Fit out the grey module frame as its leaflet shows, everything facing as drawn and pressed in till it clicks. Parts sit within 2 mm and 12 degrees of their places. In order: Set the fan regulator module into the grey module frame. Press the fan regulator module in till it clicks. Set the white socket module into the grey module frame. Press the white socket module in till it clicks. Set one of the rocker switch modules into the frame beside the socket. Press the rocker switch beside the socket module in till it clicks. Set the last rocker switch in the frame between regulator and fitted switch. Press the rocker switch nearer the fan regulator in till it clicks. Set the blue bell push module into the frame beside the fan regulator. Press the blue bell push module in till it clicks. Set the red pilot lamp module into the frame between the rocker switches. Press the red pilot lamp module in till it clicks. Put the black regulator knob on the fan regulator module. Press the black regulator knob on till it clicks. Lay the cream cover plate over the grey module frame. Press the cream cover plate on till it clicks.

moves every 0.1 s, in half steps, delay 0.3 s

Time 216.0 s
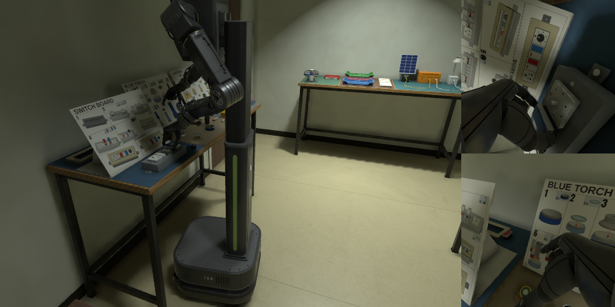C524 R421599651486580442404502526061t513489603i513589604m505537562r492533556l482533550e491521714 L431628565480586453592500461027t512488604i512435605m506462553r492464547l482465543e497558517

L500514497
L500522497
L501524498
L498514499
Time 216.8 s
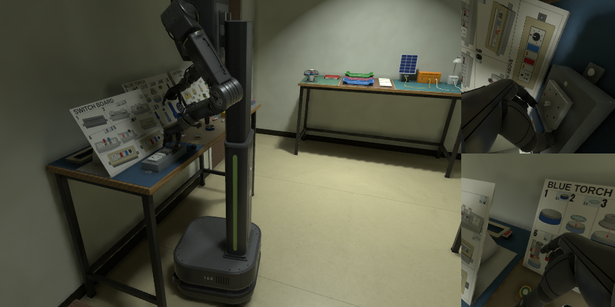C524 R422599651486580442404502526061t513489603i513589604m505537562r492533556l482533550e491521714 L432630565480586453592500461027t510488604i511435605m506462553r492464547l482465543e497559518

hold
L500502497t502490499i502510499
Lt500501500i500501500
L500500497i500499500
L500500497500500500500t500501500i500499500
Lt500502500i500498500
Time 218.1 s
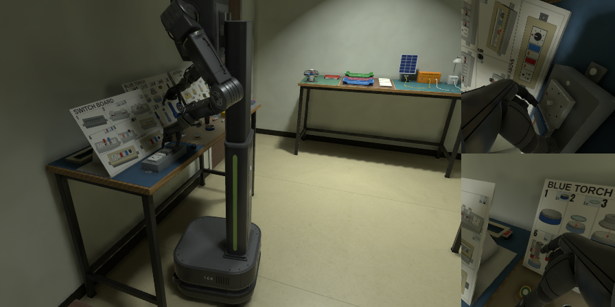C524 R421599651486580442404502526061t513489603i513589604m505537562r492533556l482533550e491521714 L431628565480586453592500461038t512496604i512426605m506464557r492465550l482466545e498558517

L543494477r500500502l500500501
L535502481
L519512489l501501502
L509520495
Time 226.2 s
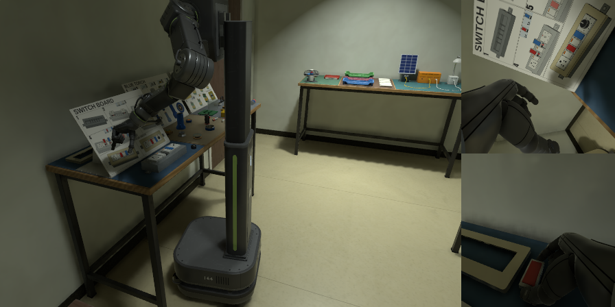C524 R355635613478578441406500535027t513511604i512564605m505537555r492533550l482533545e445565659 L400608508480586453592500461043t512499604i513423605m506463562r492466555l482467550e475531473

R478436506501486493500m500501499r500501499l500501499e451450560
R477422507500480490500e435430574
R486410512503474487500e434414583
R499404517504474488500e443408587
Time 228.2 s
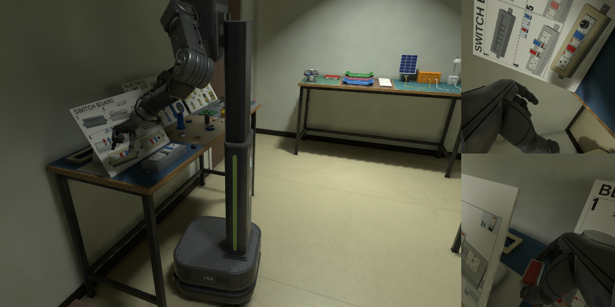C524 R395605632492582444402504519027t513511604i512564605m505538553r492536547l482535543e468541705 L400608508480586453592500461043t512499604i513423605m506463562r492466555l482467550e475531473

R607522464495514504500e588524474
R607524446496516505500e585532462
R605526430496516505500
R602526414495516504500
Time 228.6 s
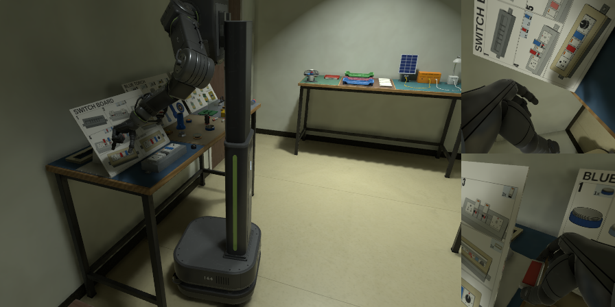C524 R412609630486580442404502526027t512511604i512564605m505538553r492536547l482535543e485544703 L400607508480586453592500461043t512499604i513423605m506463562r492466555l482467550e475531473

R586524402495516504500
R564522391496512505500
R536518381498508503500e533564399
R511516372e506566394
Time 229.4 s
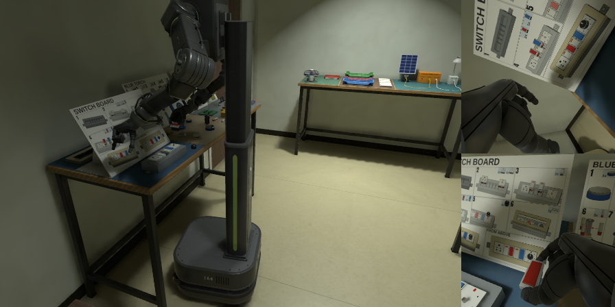C524 R433616596475578442408500539027t512511604i512564605m505538553r492536547l482535543e502562675 L400607508480586453592500461043t512499604i513423605m506463562r492466555l482467550e475531473

R481508364e470534376
R482510367e469526377
R483510381e468516387
R485514402e471510407
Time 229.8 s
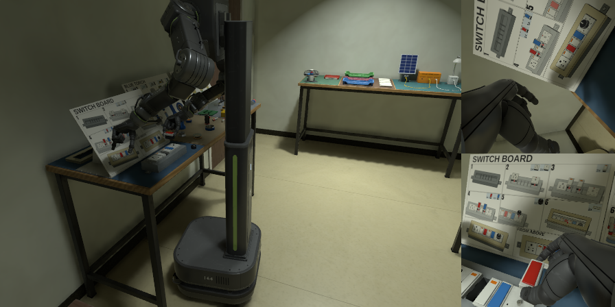C524 R429618573475578442408500539027t513511604i512564605m505538553r492536547l482535543e498571654 L400607508480586453592500461043t512499604i513423605m506463562r492466555l482467550e475531473

R489514433
R494516465
R498510486
hold
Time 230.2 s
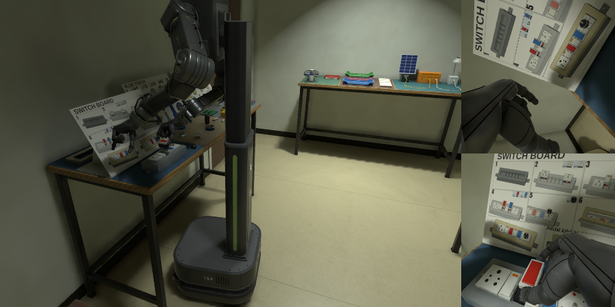C524 R427620555475578442408500539027t513511604i512564605m505538553r492536547l482535543e493573638 L400608508480586453592500461043t512499604i513423605m506463562r492466555l482467550e475531473

Rt501520497
hold
hold
R500500503
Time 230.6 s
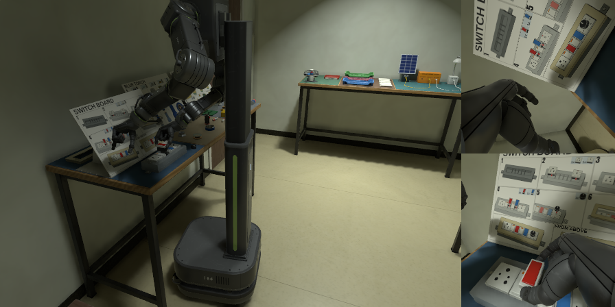C524 R426622553476578442408500538027t513511604i512564605m505538553r492536547l482535543e493573635 L400607508480586453592500461043t512499604i513423605m506463562r492466555l482467550e475531473

hold
R499502504
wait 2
R499500502
Rt500521496
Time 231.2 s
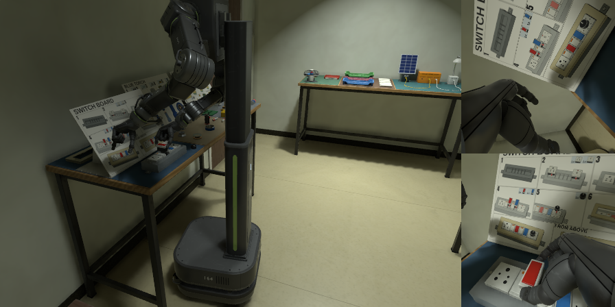C524 R426622553476578442408500538028t513511604i512564605m505538553r492536547l482535543e492573636 L400608508480586453592500461043t512499604i513423605m506463562r492466555l482467550e475531473

hold
hold
R500500503
R502504504
R504510505
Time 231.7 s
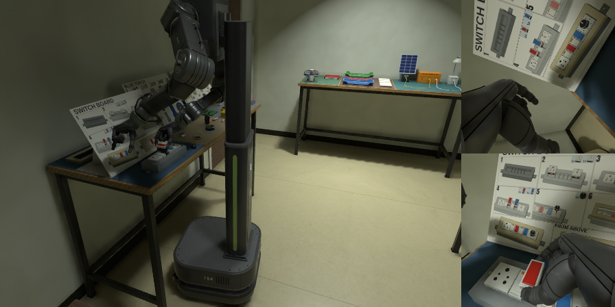C524 R426622553476578442408500538027t512511604i512564605m505538553r492536547l482535543e492573636 L400608508480586453592500461043t512499604i513423605m506463562r492466555l482467550e475531473

R504514505
R502518504
R502520504
R502518501
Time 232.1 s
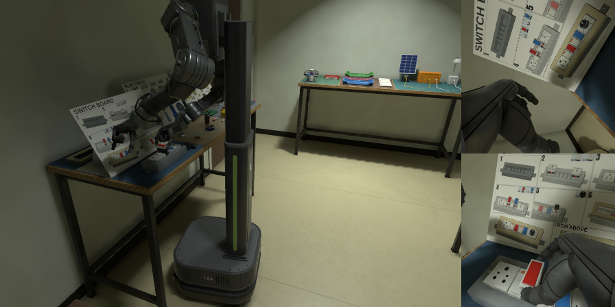C524 R426623554476578442408500538027t512511604i512564605m505538553r492536547l482535543e492573636 L400608508480586453592500461043t512499604i513423605m506463562r492466555l482467550e475531473

R502516501
R500512503
R500508503
hold
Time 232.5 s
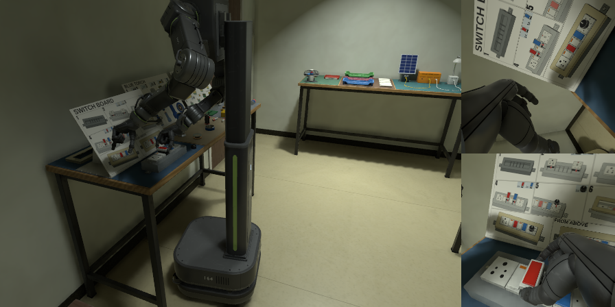C524 R427627554476578442408500538027t512511604i512564605m505538553r492536547l482535543e492573635 L400608508480586453592500461043t512499604i513423605m506463562r492466555l482467550e475531473

hold
hold
R499508502
R499514502t502521496
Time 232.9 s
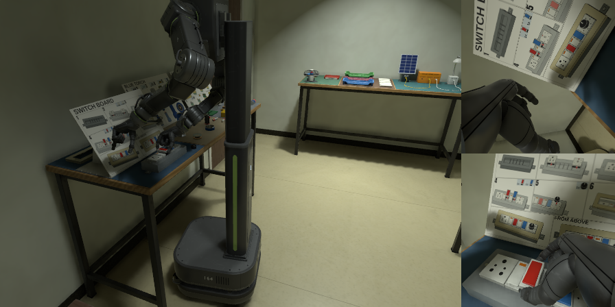C524 R427628554476578442408500538028t512511604i512564605m505538553r492536547l482535543e492573635 L400608508480586453592500461043t512499604i513423605m506463562r492466555l482467550e475531473

R499522502
R500524503
R499514502
R500506503
R500504500
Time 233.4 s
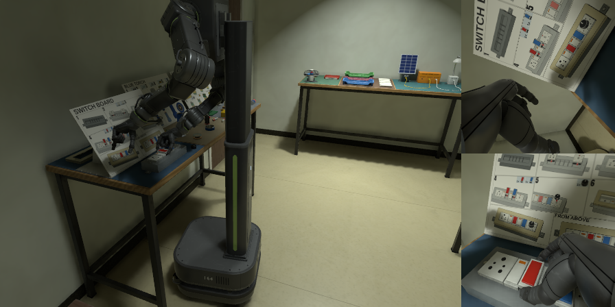C524 R426630554476578442408500538028t514511604i513563605m505538553r492536547l482535543e491573634 L400607508480586453592500461043t512499604i513423605m506463562r492466555l482467550e475531473

hold
hold
R500502500t499516498i501485497
Rt500505500i501495500
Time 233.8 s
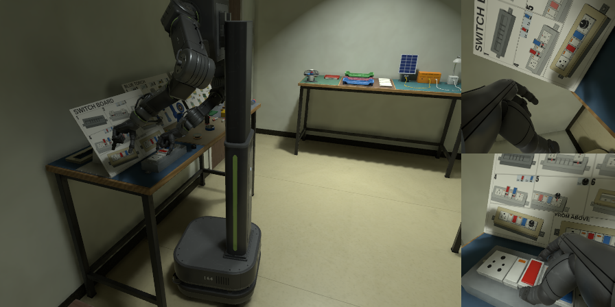C524 R427630554476578442408500538028t514511604i513563605m505538553r492536547l482535543e491573634 L400608508480586453592500461043t512499604i513423605m506463562r492466555l482467550e475531473

Rt500499500i500501500
Rt500499500i500501500
R499500502t500498500i500502500
Rt500498500i500502500
R499492502t500495500i500506500m500500501r500500501l500499501
R502482501t499495500i500508500m500499504r500498503l501498503
R507472498t499498500i500506500m500498506r500499505l500499505
R516468495m500499506r500499503l500499503
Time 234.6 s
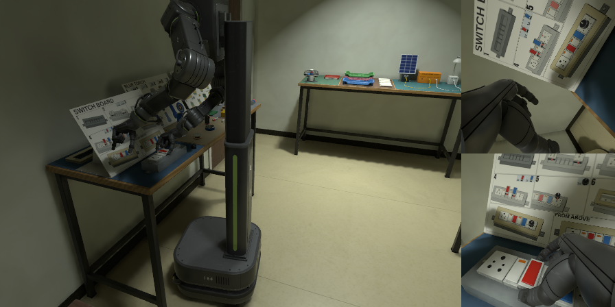C524 R426630554476578442408500538033t514507605i513567605m505538553r492536547l482535543e491573634 L400608508480586453592500461043t512499604i513423605m506463562r492466555l482467550e475531473

R533472487m500500505r500500502e517496501
R546482483r500500502l500500501
R545494481
R533504487m500500501l500500501
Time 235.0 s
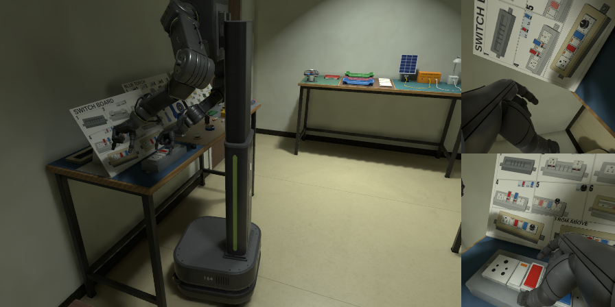C524 R428626553476578442408500538038t513504605i513574605m505536560r492534551l482533547e493573635 L400608508480586453592500461043t512499604i513423605m506463562r492466555l482467550e475531473

R521514493r500500502l500500501
R510520500l500500501
R506526502l500500501
R504528505r500500501l501500502
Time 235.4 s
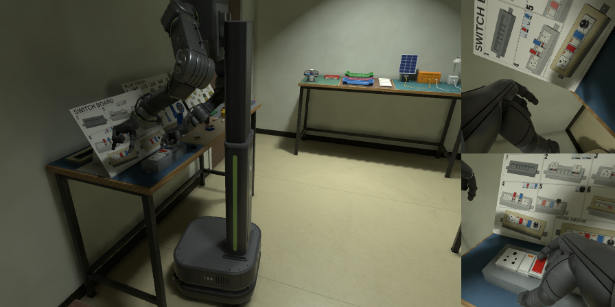C524 R435625550476578442408500538038t513504605i513574605m505537562r492534554l482533548e496572634 L400607508480586453592500461043t512499604i513423605m506463562r492466555l482467550e475531473

R504530505
R502530504
Ri496498500
R499520502i495497500
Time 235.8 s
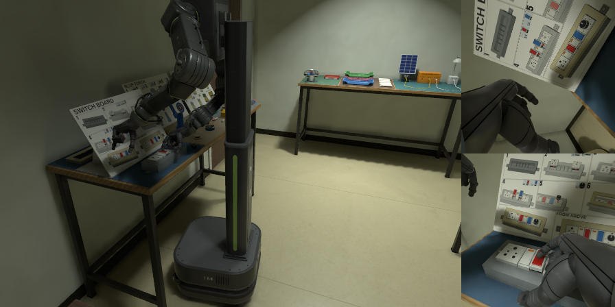C524 R436628551474577442408498538040t513504605i516576605m505537562r492534555l482533550e496572633 L400607508480586453592500461043t512499604i513423605m506463562r492466555l482467550e475531473

Ri494497500
Ri493496500
hold
Ri492495500
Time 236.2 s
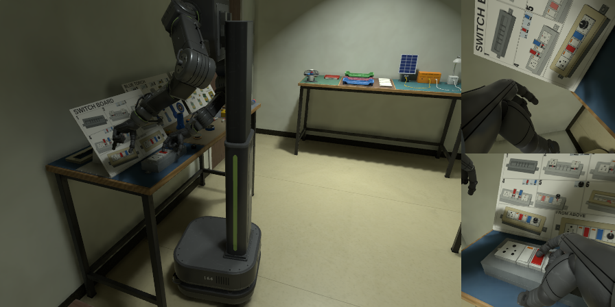C524 R436629551473577442408497538040t513504605i517576605m505537562r492534555l483533550e496572633 L400607508480586453592500461043t512499604i513423605m506463562r492466555l482467550e475531473

R497512500t499497500i493499500
R499500502t500497500
R499490502i493499500
R498480503i492499500
R499464504i492499500
R499444504i497500500
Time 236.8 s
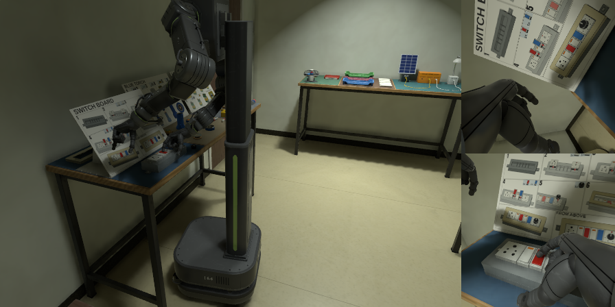C524 R436628550473577442408497538042t513502605i516576605m505537562r492534555l483533550e496572633 L400607508480586453592500461043t512499604i513423605m506463562r492466555l482467550e475531473

R500430503i502501500e515496509
R502422501e515496509
R500430500i503501500
R499444502
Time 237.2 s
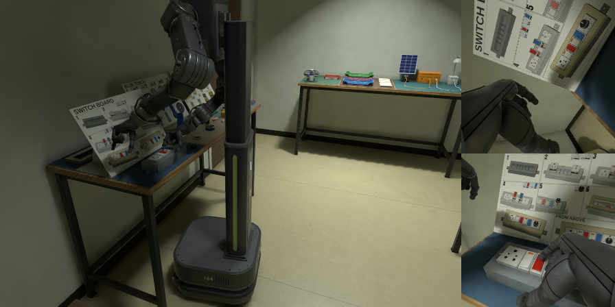C524 R436622551476578442408500538043t513501605i510576606m505537562r492534555l483533550e499571635 L400607508480586453592500461043t512499604i513423605m506463562r492466555l482467550e475531473

R499464502
hold
hold
hold
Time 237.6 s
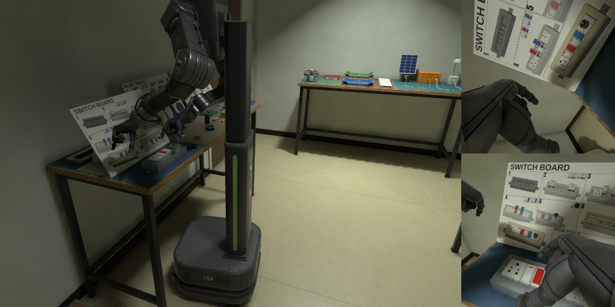C524 R436612551476578442408500538043t513501605i512577606m505537562r492534555l483533550e500571635 L400607508480586453592500461043t512499604i513423605m506463562r492466555l482467550e475531473

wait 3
B499500503
B497502511
B493504524
B489506537
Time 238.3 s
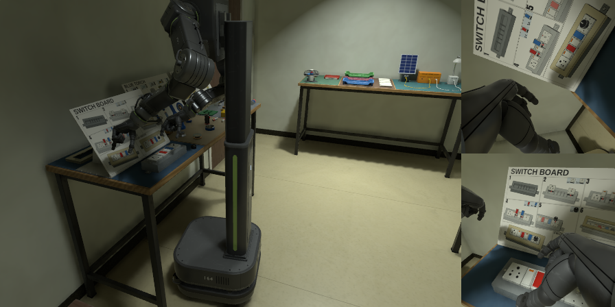C524 R436609551476578442408500538043t513501605i513577606m505537562r492534555l483533550e501571635 L400607508480586453592500461043t512499604i513423605m506463562r492466555l482467550e475531473

B485507548
B482508558
B480509567
B478510574
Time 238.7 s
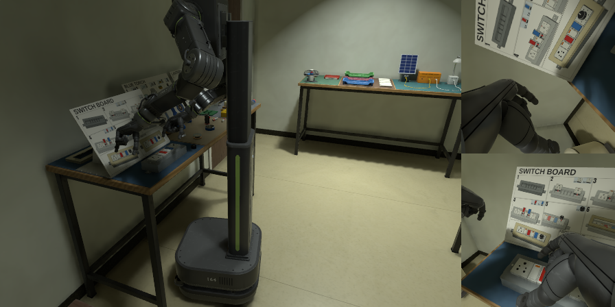C524 R440609546480578440405500533043t513501605i513577606m505537562r492534555l483533550e500571634 L407608501483586452594500467043t512499604i513423605m506463562r492466555l482467550e484531470

B477511578
B476511580
B475511580
B476510578
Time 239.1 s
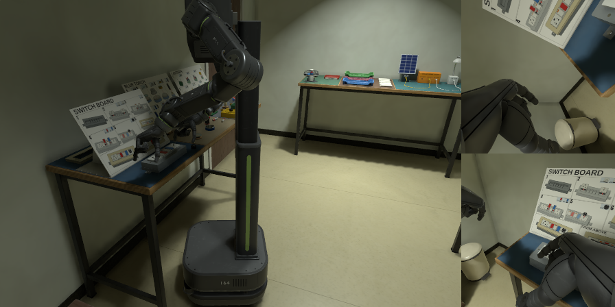C524 R459609532493578437401500512043t513501605i513577606m505537562r492534555l483533550e498571631 L436608481494586449599500488043t512499604i513423605m506463562r492466555l482467550e522531468

B478510574
B480509568
B482508559
B485507549
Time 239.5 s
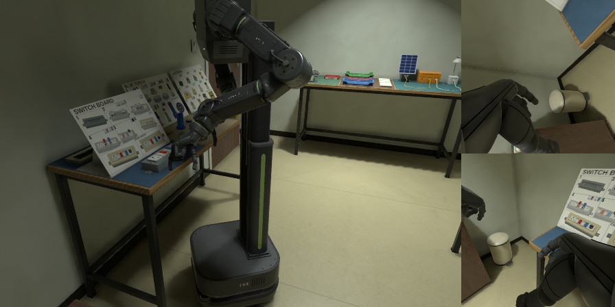C524 R481609521507578438401500489043t513501605i513577606m505537562r492534555l483533550e497571627 L470608467505586449599500511043t512499604i513423605m506463562r492466555l482467550e557531473

B489506537
B493504525
B496502512
hold
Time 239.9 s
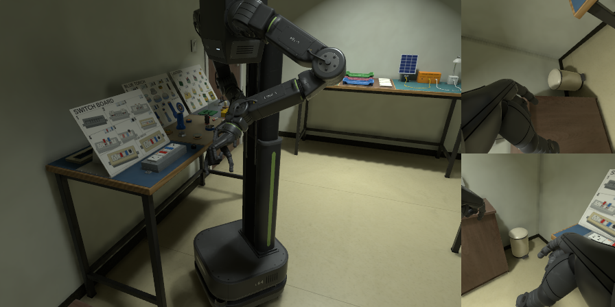C524 R497609518516578439403500474043t513501605i513577606m505537562r492534555l483533550e496571625 L494607462513586451597500526043t512499604i513423605m506463562r492466555l482467550e575531480

hold
hold
hold
hold
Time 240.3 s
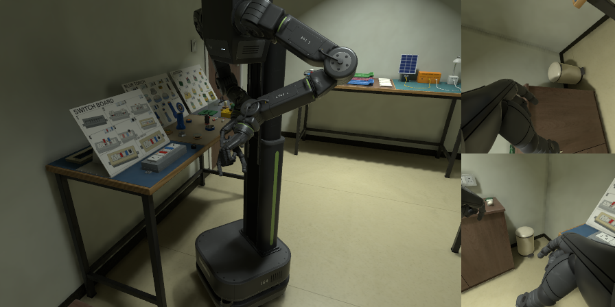C524 R502609517519578440405500470043t513501605i513577606m505537562r492534555l483533550e496571624 L502607461515586451595500530043t512499604i513423605m506463562r492466555l482467550e582531483

E496500
E479499
E452498
E418497
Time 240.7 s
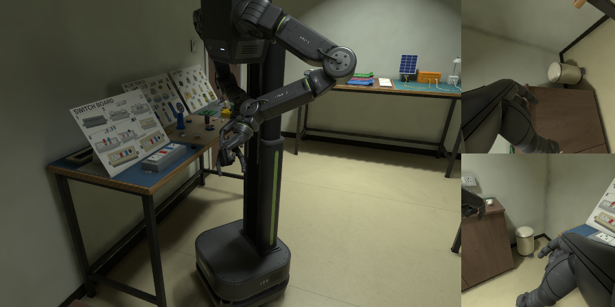C524 R501609517519578440405500470043t513501605i513577606m505537562r492534555l483533550e496571624 L501608461515586451595500530043t512499604i513423605m506463562r492466555l482467550e581531483

E387495
E362494
E346494
E340494
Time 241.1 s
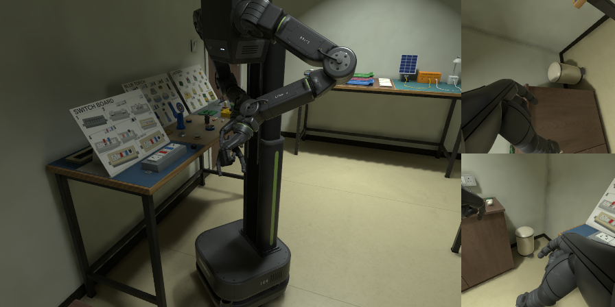C524 R501609517519578440405500470043t513501605i513577606m505537562r492534555l483533550e496571624 L501608461515586451595500530043t512499604i513423605m506463562r492466555l482467550e581531483

E345494
E361495
E386496
E418497
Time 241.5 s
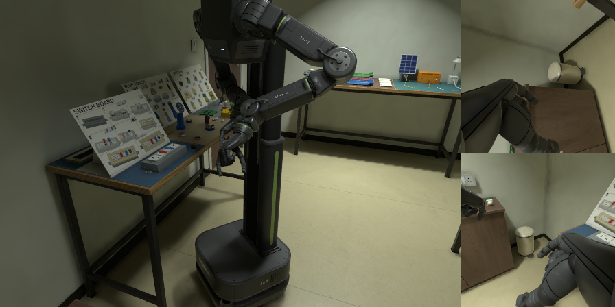C524 R501609517519578440405500470043t513501605i513577606m505537562r492534555l483533550e496571624 L501608461515586451595500530043t512499604i513423605m506463562r492466555l482467550e581531483

hold
hold
hold
hold
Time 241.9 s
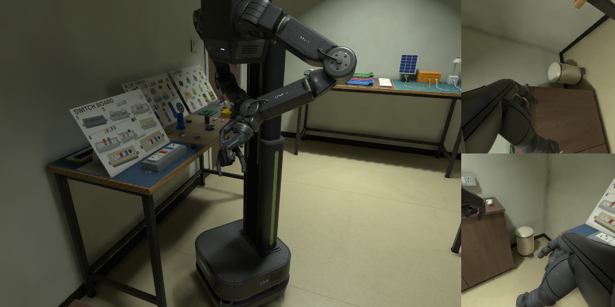C524 R501609517519578440405500470043t513501605i513577606m505537562r492534555l483533550e496571624 L501608461515586451595500530043t512499604i513423605m506463562r492466555l482467550e581531483

hold
hold
hold
R494502512500504500500t500503500i500499500
R488504524500508500500t500504500i500497500
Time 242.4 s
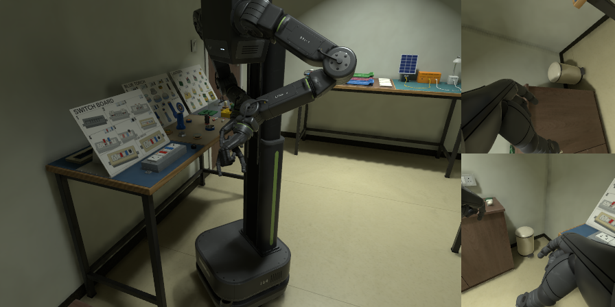C524 R501609517519578440405500470043t513501605i513577606m505537562r492534555l483533550e496571624 L501608461515586451595500530043t512499604i513423605m506463562r492466555l482467550e581531483

R476506546502516500500t500504500
R464510568504524498500t500503500i500497500
R454514590504534498500i500497500
R447518608504542498500e504480570
R441520616504546500500t500504500i500498500l500500499e502476572
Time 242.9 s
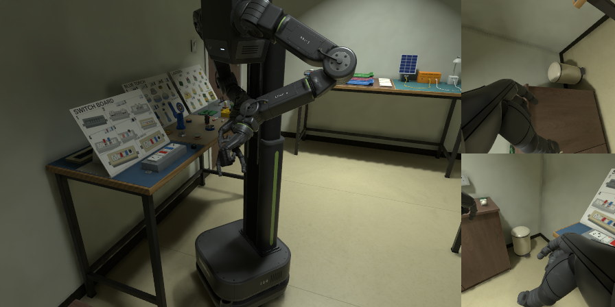C524 R498610523515578439403500477038t513505605i513574606m505537562r492534555l483533550e497570629 L501608461515586451595500530043t512499604i513423605m506463562r492466555l482467550e581531483

R439520620506546500500t500501500i500500499l499500500e500474570
R437520620506546500500t500504500i500497500e504470566
R439520622506546500500t500499500i500500499e516464564
R439520622506548500500l501500500e528458558
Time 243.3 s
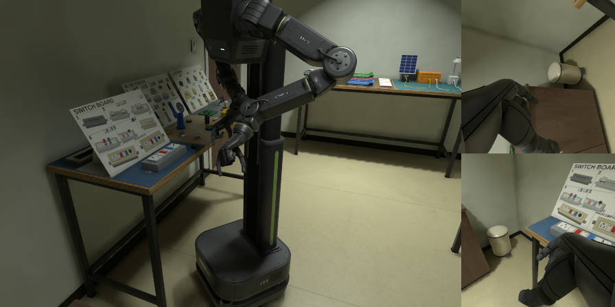C524 R489613541501580440400502501033t513508605i513572606m505537562r492534555l482533550e497566641 L501607461515586451595500530043t512499604i513423605m506463562r492466555l482467550e581531483

R439522622506548500500i500501500e544452552
R437522622506548500500e536454546
R437522620506548500500e536456540
R437520620506548500500e532460532
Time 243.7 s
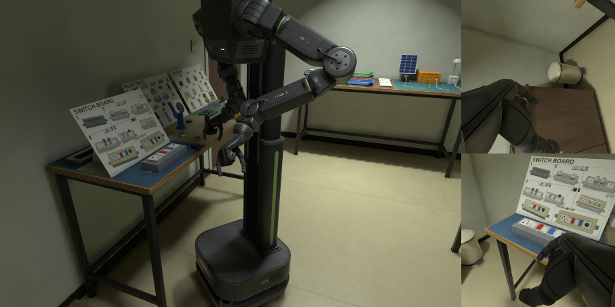C524 R478617561487582444404502527034t513508605i513571605m505537562r492534555l482533550e501559651 L501607461515586451595500530043t512499604i513423605m506463562r492466555l482467550e581531483

R439522618508546500500
R443526608508542500500
R448532590506536500500
R458538566504528500500
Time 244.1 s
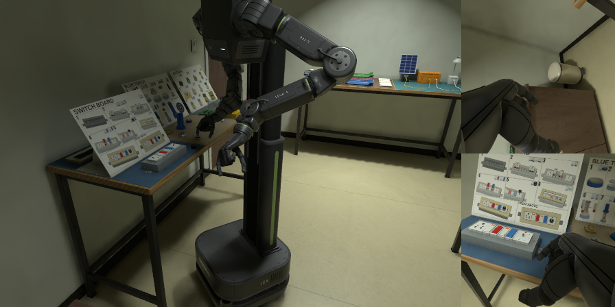C524 R469620579475583450412502548034t513507605i513571605m505537562r492534555l483533550e505554657 L501608461515586451595500530043t512499604i513423605m506463562r492466555l482467550e581531483

R468540542502520500500
R478536522502512500500
R488528508
R494516502
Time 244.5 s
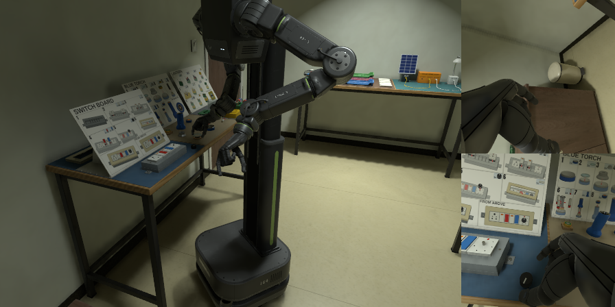C524 R460625593466584458423501564034t513507605i513571605m505537562r492534555l483533550e505551660 L501607461515586451595500530043t512499604i513423605m506463562r492466555l482467550e581531483

hold
R498502500
hold
hold
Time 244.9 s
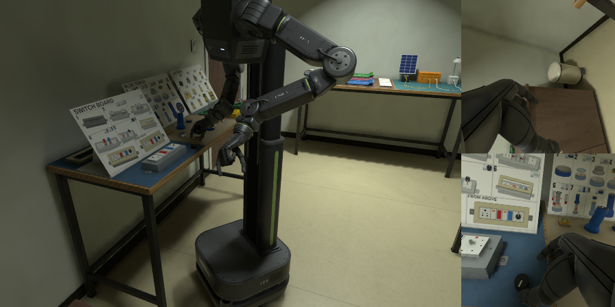C524 R458630595464585460426500567034t513507605i513571605m505537562r492534555l483533550e505553658 L501607461515586451595500530043t512499604i513423605m506463562r492466555l482467550e581531483

hold
hold
R500500498
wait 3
R496506500t500503500i500497500
R494512498t500505500i500495500
R490524494i500495500
R488532490t500504500i500495500
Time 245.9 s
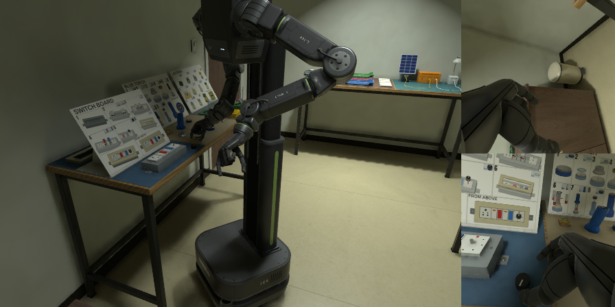C524 R458630595464585460426500567034t513507605i513571605m505537562r492534555l483533550e505553657 L501607461515586451595500530043t512499604i513423605m506463562r492466555l482467550e581531483

R486534486t500504500i500495500
R486532488500500498500t500504500i500495500
R488526490t500504500i500495500
R492518494t500504500i500495500
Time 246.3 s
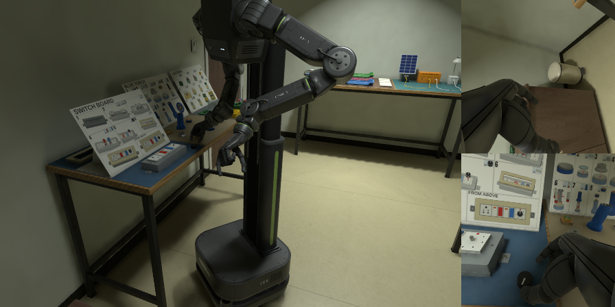C524 R457633594464585460426500567027t513512605i513566605m505537562r492534555l483533550e504555655 L501607461515586451595500530043t512499604i513423605m506463562r492466555l482467550e581531483

R496510496t500504500i500495500
Rt500504500i500495500
R498502500t500505500i500495500
Rt500505500i500495500
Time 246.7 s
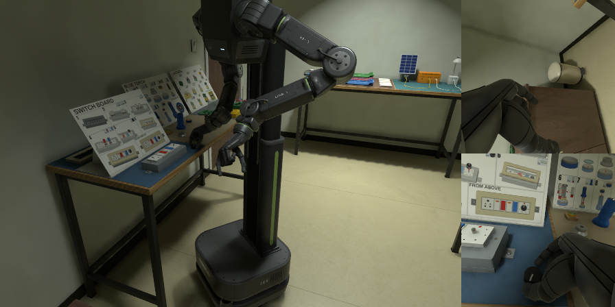C524 R455638592465585460426501567018t513517605i513559605m505537562r492534555l483533550e503558652 L501607461515586451595500530043t512499604i513423605m506463562r492466555l482467550e581531483

Rt500503499i500496499
Rt500510497i501489496m500500498r500500498l500500498
Rt501518495i503483494m500500497
Rt501520494i503482493r500500497l500500498
